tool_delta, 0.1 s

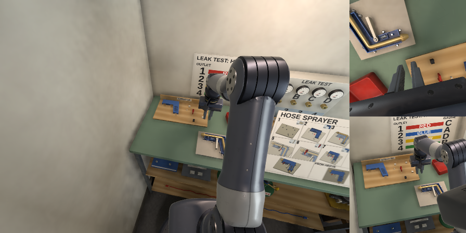R 176 594 535, 0 100 -1, -98 0 21, 16. Base. Camera 1527, 0 74 67, 100 0 0

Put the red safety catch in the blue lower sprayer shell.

R460532508500500500500 B500500500
